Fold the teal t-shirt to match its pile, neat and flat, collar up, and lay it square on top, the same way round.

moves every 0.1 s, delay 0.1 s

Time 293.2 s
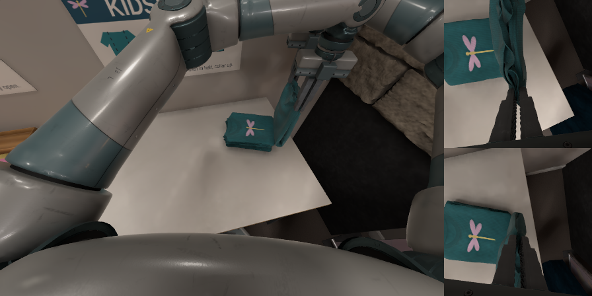C556 R571587389502600500599498487008e620533321 L566587349502600500599498487006e481528337 E503556

R488514500499500496500 L489513500500501496500
R483513501499500494500 L483513501500500494500
R476514502499500493500 L475514502499500493500e462514515
R471514503499500493500 L470514502499500493500e456514514
R469515503500500493500 L469515502498500493500
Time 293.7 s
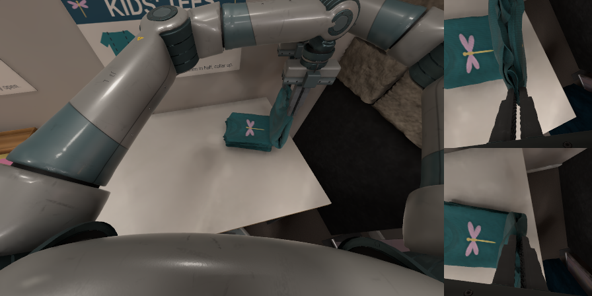C556 R567593390507600499599492487008e614535324 L562593350508600499599492487006e472533341 E503556

R470516502500500493500 L470516502499500493500
R472516502500500493500 L471516502499500493500
R473517502499500493500 L472517502499500493500
R473518502499500492500 L471518502498500493500
R472518502499500492500 L471518503498500493500
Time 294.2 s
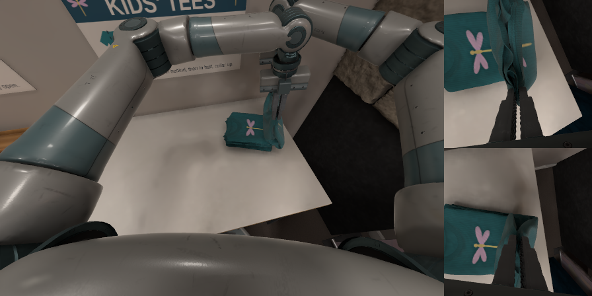C556 R556599391517599498598483487008e603536330 L550599351517598498598483487006e454539345 E503556

R473519502500500492500 L471519503499500493500
R473519502500500493500 L472520502499500493500
R474521502500500493500 L473521502499500492500
R473522502499500493500 L473523502499501492500
R473524502499500492500 L472524503499501492500e456526495
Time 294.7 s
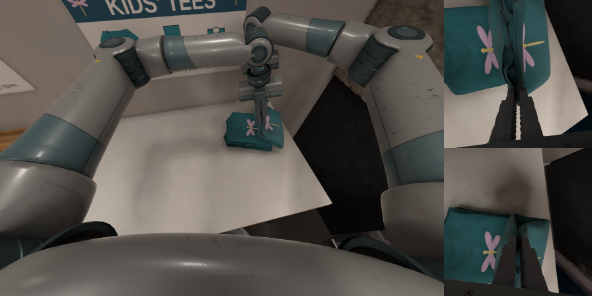C556 R545607392527596497595473488008e589539336 L539607352527596496595473488006e437549346 E503556

R472525502499500492500 L472526502499500492500
R473526502499500492500 L473526502499500492500
R475525501500500492500 L475526501499500492500
R478524502500500491500 L478524502499500492500
R480522501500500492500 L481522501499500492500
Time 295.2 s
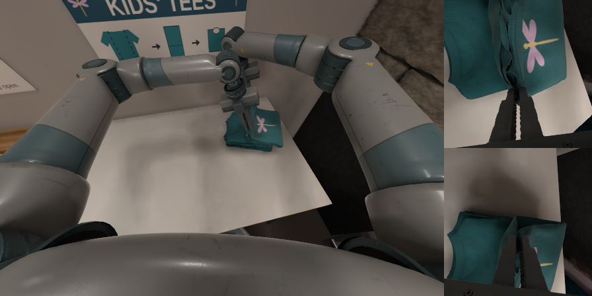C556 R535618394537593495592462488008e572545339 L529618354538593495592462488006e420560344 E503556

R483520501500500493500 L483520501499500493500
R485517501500500495500 L485519501499500494500
R488517500500500495500 L487517501500500495500
R489516500500500496500 L488515501500500496500
R490514500500500496500 L489514500500500496500
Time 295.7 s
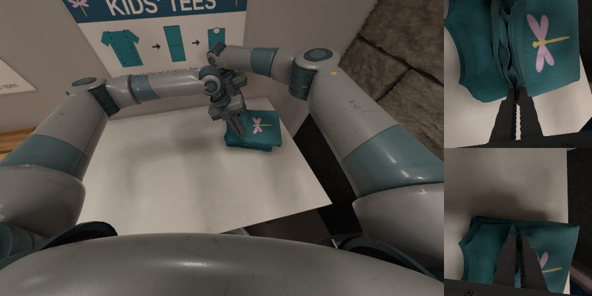C556 R528627395546589494588454488008e557551340 L522627355546588494588453489006e408569339 E503556

R491513500500499496500 L491513500500500496500
R493511499500499496500 L493512499500500496500
R494510499500499496500 L495511499499500497500
R497506499500500497500
L499504499500500499500
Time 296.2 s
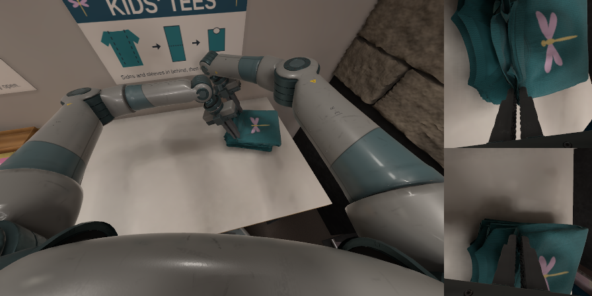C556 R524632395551586494585449489008e548556339 L518632355551586494585448489006e402574336 E503556

hold
hold
hold
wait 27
R499501499500500500500 L499500499500500500500
R497501499500500499500 L497501500499500499500
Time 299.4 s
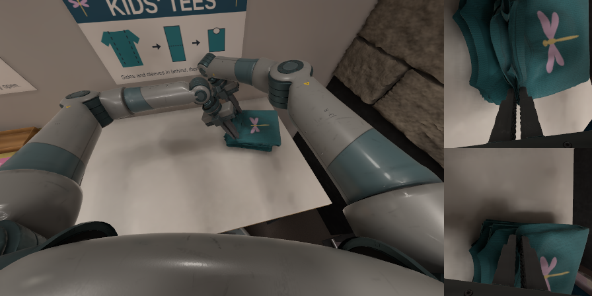C556 R523633395552585494584447489008e545557339 L518633355552585494584447489007e401576335 E503556

R495501500500500498500 L495501500499500498500
R494501500500500497500 L493501501499500497500
R494500500500500497500 L493501500500500497500
R494500500 L493501500500500498500
R496500499500500499500 L496501499500500499500
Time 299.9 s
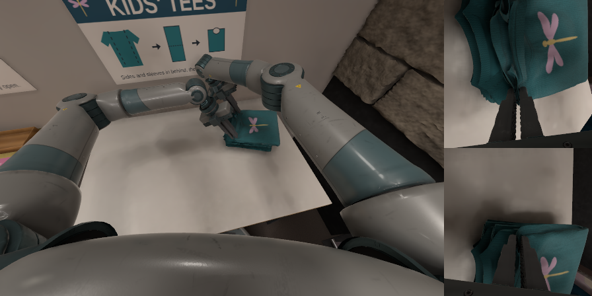C556 R522633396555583493582445489008e540558338 L516633356555583493582444489007e398577333 E503556

hold
hold
hold
hold
hold
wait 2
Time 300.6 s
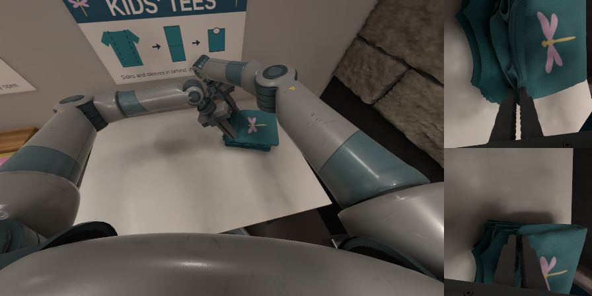C556 R521633396556582493582443489008e537559337 L515633356557582493581443489007e397578332 E503556

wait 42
L500500499
R501497499 L500498499
R501495499 L500495499
R499495499 L499495500e501494502
R498496499 L498496500
R497498499 L497498500
R497498499 L496499499
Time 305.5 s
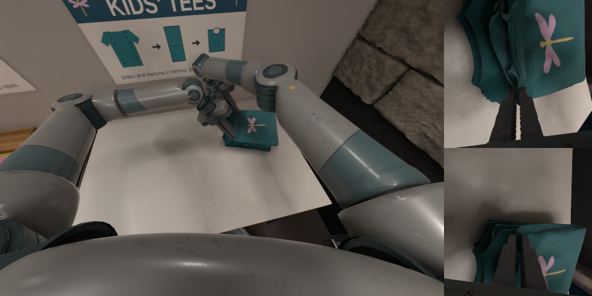C556 R520632396556583493582444489008e536558337 L514632356556582493582443489006e396576332 E503556

R498499499
hold
hold
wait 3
R502499497
L502499499
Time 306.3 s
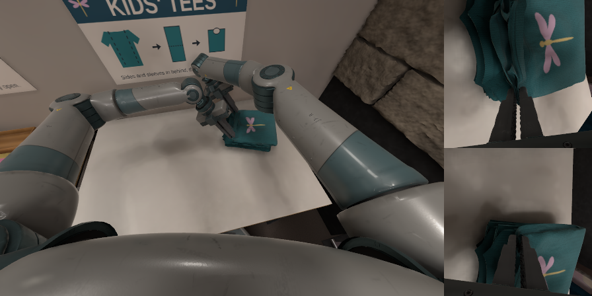C556 R519632396556583493582444489008e535559336 L513632356556582493582443489006e396576332 E503556

hold
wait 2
L501500498
hold
hold
R504497497500500500512 L503498499500500500513
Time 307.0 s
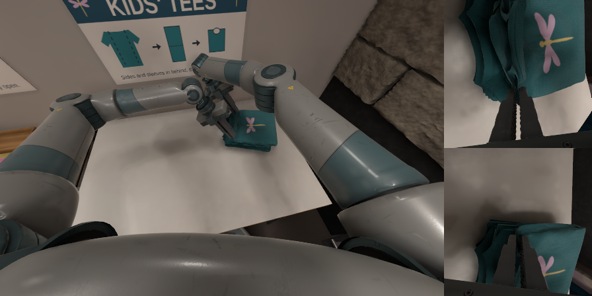C556 R519632396556583493582444489008e536558336 L514632356556582493582443489006e396576332 E503556

R506496497500500500518 L506496498500500500519
R507495497 L507495498
R507495498 L506496498
L504497499
R502498498 L501498499
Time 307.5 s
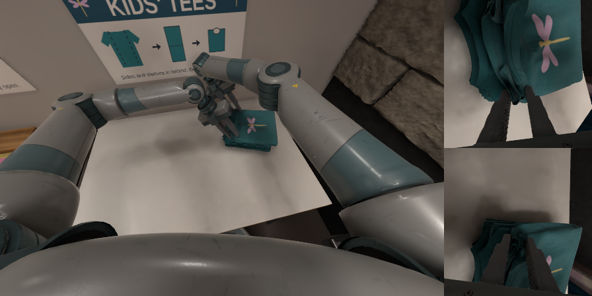C556 R521631396556583493582444489026e538557337 L515631356556582493582443490025e397576333 E503556

R495499499500500501500 L494498500500500502500
R487499499500500503500 L487499501501500503500
R480499501501500506500 L479499502501500506500
R475499501501500508500 L474500502501500508500
R471498502502500510500 L471498503501500510500
